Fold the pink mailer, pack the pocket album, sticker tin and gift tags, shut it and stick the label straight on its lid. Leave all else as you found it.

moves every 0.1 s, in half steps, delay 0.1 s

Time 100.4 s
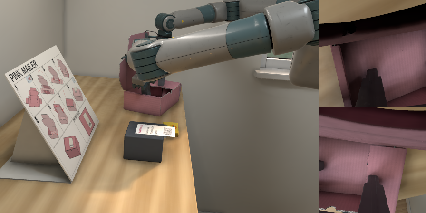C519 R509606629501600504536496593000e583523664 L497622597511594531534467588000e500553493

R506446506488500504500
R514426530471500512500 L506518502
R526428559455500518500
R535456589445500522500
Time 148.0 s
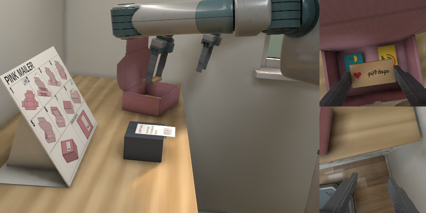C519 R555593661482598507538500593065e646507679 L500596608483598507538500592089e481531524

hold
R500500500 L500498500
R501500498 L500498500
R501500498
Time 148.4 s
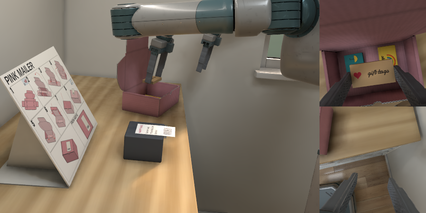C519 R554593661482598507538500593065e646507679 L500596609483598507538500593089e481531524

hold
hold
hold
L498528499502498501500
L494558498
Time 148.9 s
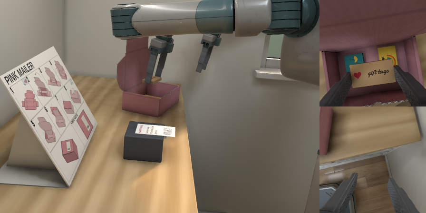C519 R554594661482598507538500593065e646507679 L500596609483598507538500593089e481531524

L491582499e506536502
L490582501
L493570503
L497552501
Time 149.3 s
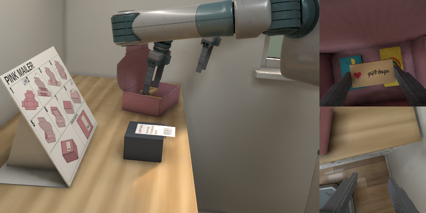C519 R554594661482598507538500593065e646507679 L498610609483598507537500593089e482536524

L497536501
L498524499
L500514500
L500504500499500502511
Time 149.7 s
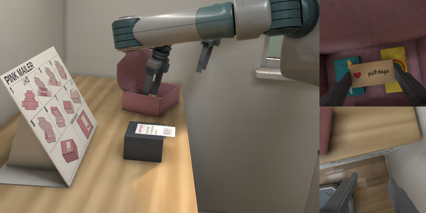C519 R554593661482598507538500593065e646507679 L497617609482598507537500593089e483540524

L503500499
hold
hold
hold
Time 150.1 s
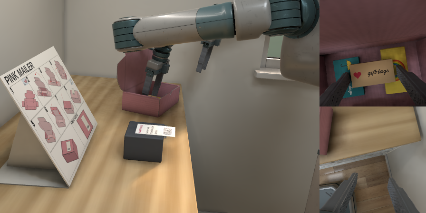C519 R554593661482598507538500593065e646507679 L497618609482598507537500593100e483541524

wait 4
L501496498
hold
hold
L505478496
L508456495
L512428496
L514408497
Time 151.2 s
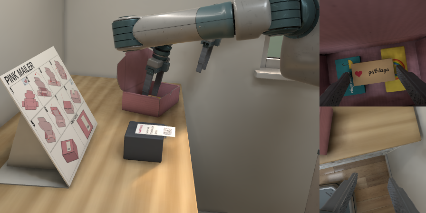C519 R554594661482598507538500593065e646507679 L497615609482598507537500593100e482539524

L515396495e491448503
L513396494e492448505
L510428495e495464504
L507464497e498482503
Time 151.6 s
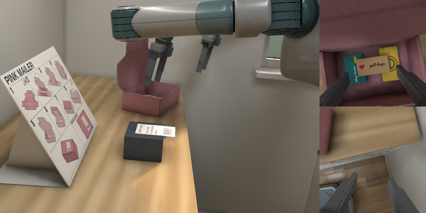C519 R554593661482598507538500593065e646507679 L500598608482598507537500593100e481531524

hold
L503498499500500500500
hold
L503498499
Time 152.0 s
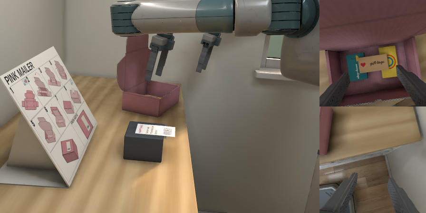C519 R554594661482598507538500593065e646507679 L500594608482598507537500593100e481529524

B498500508
B495499521
B491498536
B487497549
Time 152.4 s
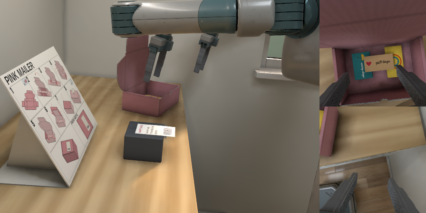C519 R550594657482598506534500594065e643507678 L498594602482598506533500594100e481529519

B484497560
B483496568
B482495572
B482495572
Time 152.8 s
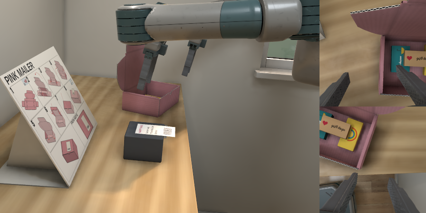C519 R533593633481598503516500599065e622507672 L492593569481598503515500599100e490529488

B483496569
B485497564
B487497555
B489498542
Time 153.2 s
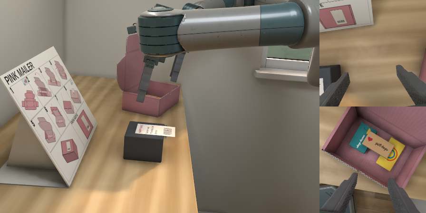C519 R519593605481598499496500600065e598507661 L492593534481598499495500600100e507529454

B493499527
B497499513
hold
hold
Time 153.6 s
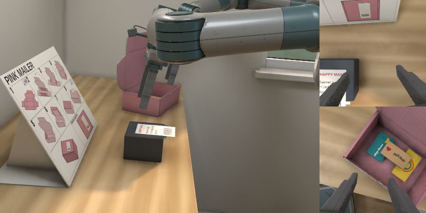C519 R516593595481598498489500599065e589507654 L494593522481598498488500599100e516529440

hold
hold
hold
R509488549499524497467 L497486519500524496460
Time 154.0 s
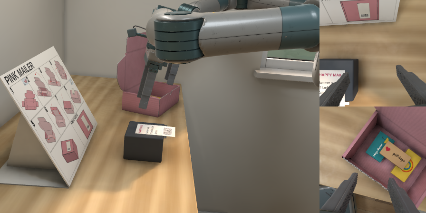C519 R516594595481598498489500599065e589507654 L494594523481598498489500599100e516529440

R514482600497550493500 L490474541501550491460
R518474638497570491500 L487466558501568487460
R523472646497574491500 L489464562501572487472
R522470643497574491500e547486538 L489464557501572487500
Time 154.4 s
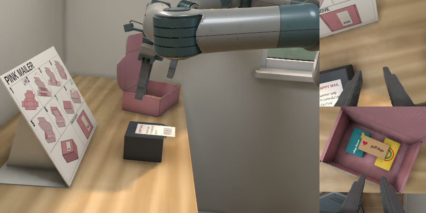C519 R518591612485599502519501598032e595506659 L492590530487599503518499598033e515527443

R521468637497574491500e544482531 L489462555501572487500
R523466624493574493500 L487462553503572485500
R520460610489574498500 L487464553503572485500e489484565
R519456596486574503500 L487462553503572488500e490476572
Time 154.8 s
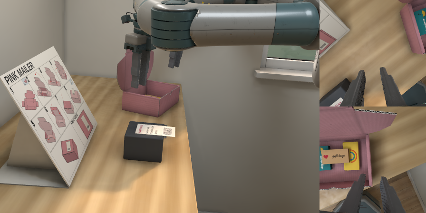C519 R522585635491600503560503580032e604503666 L489584540498600507558495581032e513524451

R518452583483574508500 L487462553503572488500
R515452574482574510500 L488464552503572488500
R506452565480574509500 L486464551505572489500
R481456547480574501500 L478470553512570493500
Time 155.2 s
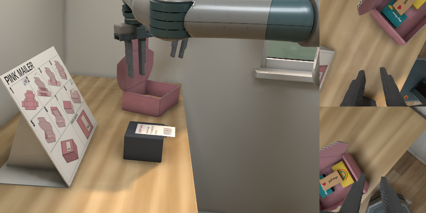C519 R524577651487599498589513544032e615501673 L487577549510599507586488549032e512520464

R455460526476572497500 L468478550522568500500
R423462501473570490500 L454490549532562506500
R406466487471570486500 L446498546542558513500
R398468477471566486500 L445502545548552514500
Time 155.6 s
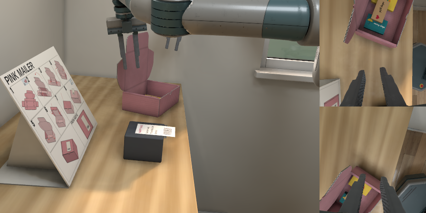C519 R515570656487598488599513499032e612501671 L480574559515598515598483508032e512520474

R401470477473562487500 L446500544548546514500
R428476482480544490500 L447500545548546514500
R463486488489524495500 L449500546550546515500
L461500534539536513500
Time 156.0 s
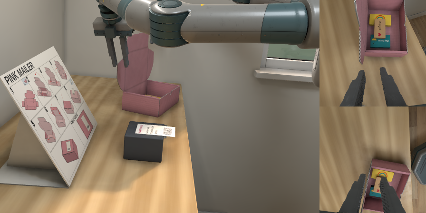C519 R499566652490597477594502465032e593502658 L470574567516591538597493475032e512525474

L481498519523520508500
hold
R504496498502500501500
L501498498
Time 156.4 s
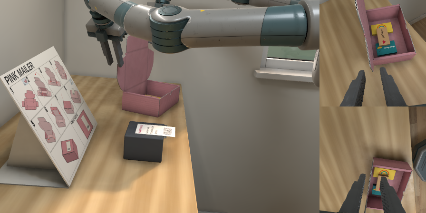C519 R499566652489596476593502463032e592502656 L466575571518586548593502463032e513529476

hold
R503498499
hold
hold
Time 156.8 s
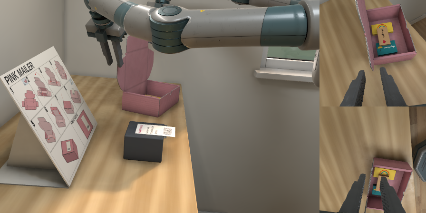C519 R499566652489597477593502463032e592502656 L466575571518586548593502463032e513529476

hold
R506496494 L505496496
hold
hold
hold
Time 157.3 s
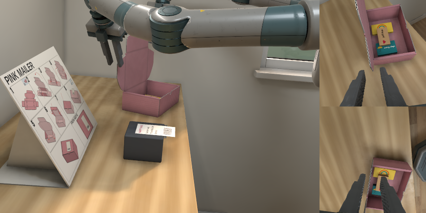C519 R499566652489597477593502463032e592502657 L466574571518586548593502463032e513529476

R502502497 L504502500e500494512
R497528491 L506524513
R493556486 L509548527
R490574482 L513566535
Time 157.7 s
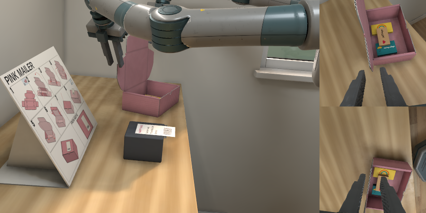C519 R499567652489597477593502463032e592503657 L467575571518586549593502463032e513529476

R492576483 L514566537
R495562485 L514556530
R500548486 L514540523
R500528488 L509526513
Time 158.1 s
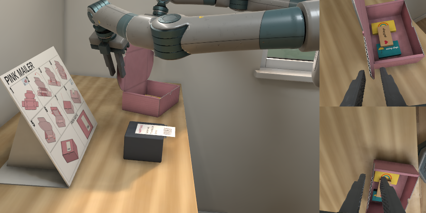C519 R497580649489597476593502463032e590510656 L468587578518586548593501463032e514534482

R501516491500500500468 L506512506500500500468
L503504502
hold
hold
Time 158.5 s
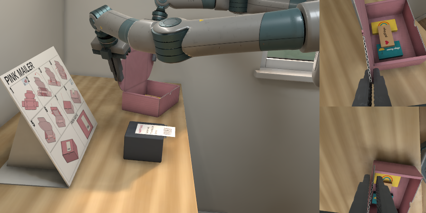C519 R496584648489597476593502463002e589512655 L469591580518586548593501463002e515536484

R504498498500502500500 L504500498500496500500
R508498495500516500500 L509500497500484500500
R512498493500532500500e522488517 L515500495500468500500
R516498489500550500500 L522500495500450500500e497514434
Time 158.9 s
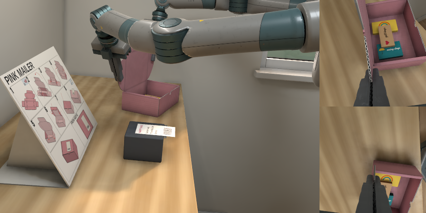C519 R496584648489597477592501461002e590512656 L469591580517586549594501466002e515537482

R519498486500564500500 L527500496502436501500e497510427
R521498482499572502500 L533500497502428501500e502514435
R520498480500576504500 L535502501503426502500e508530455
R519500479500576504500 L536502504503426502500e509536482
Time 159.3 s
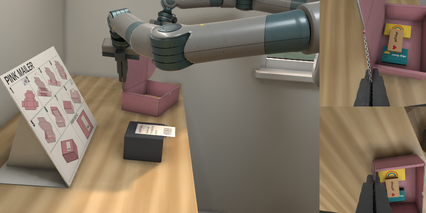C519 R499584646480596482573502431002e598507662 L473591579498585552600502501002e514539468

R518500476500578504500 L533502507505424503500
R516500475497580505500 L533502512505422503500
R513500475497580505500 L531502515506422502500
R512500474497578508500 L529504518508424503500
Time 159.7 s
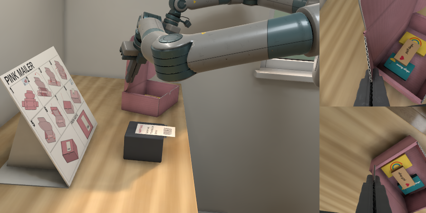C519 R502585642470595493533504406002e604502666 L479591580471583547588504547002e516545465

R508502472496574509500 L526504519508428505500
R507502474499570513500 L524506518512432508500
R507504474497564515500 L522508517512438510500
R512508477501554524500 L523512512515448517500
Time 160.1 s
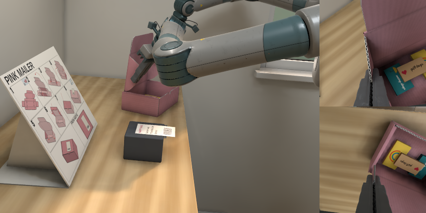C519 R504585638464593507487503401002e603497665 L483592583450580533558503581002e518551476

R519514479504542531500 L522516507520460525500e525546542
R524518482508526536500 L521520501519474534500e524550515
R526522486511512538500 L518522497518488538500e522550495
R524522489514502537500 L516524494516498539500e521550482
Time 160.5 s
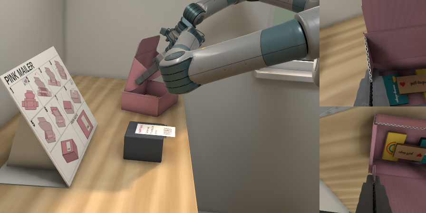C519 R506587634452585520460499408002e604498665 L486594585431568525534499594002e522559484

R521524490515496536500 L513524491513504539500e521546475
R517522492515492531500 L508522491511506535500e517538473
R516518494517490525500 L506520490507510530500
R510512495512492515500 L505514492503508521500
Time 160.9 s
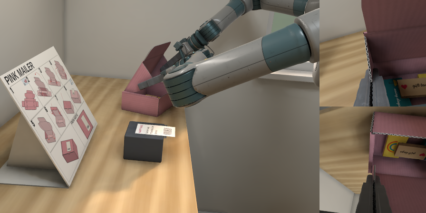C519 R510591633433569527461498408002e608508670 L488598585417547531534498594002e525567481

L504508493501506510500
R502500497503498499500
hold
hold
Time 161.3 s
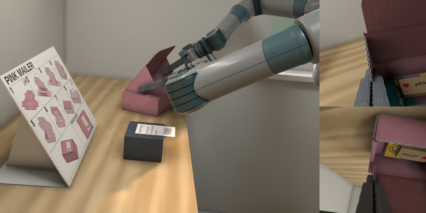C519 R511593633427562529464501407002e610513671 L489599584415539535538501593002e526569478

R500498496499500497516
hold
hold
L500500496498500499500
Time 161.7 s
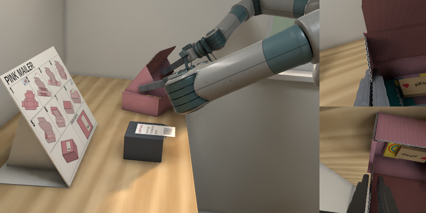C519 R511593633428563528464501407018e609513671 L489599584415538535538501592002e526569478

R504496498
R519484493e505484503
R536468488500498500500
R556446491502490494500
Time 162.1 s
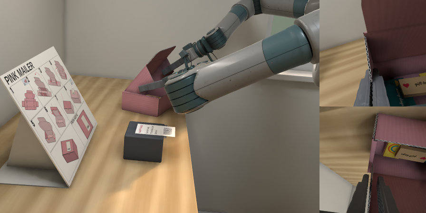C519 R512592632428563528464501407018e610512671 L489599584415539535538501592002e526569478

R569434499504478486500
R561434523507462474500e589406531
R547448545508450465500e591390521
R526458552507446464500e572390506
